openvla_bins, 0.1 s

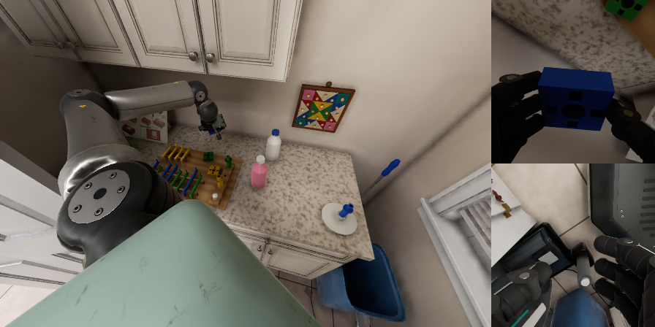R 239 965 621, -1 68 74, -71 -52 47, 40, tips 0 -30 145, 23 28 146, 0 28 146, -23 28 146. L -167 -189 838, -11 3 99, -92 37 -12, 52, tips 0 36 145, 23 -34 147, 0 -34 147, -23 -34 147. Base. Head 45 48. Camera 1665, 0 -67 -74

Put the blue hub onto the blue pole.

128 128 128 128 128 128 81 128 128 128 128 128 128 128 128 128 128 128 128 142 128 123 128 137 144 77 128 128 128 128 128 128 128 128 128 128 128 128 128 128 128 128 128
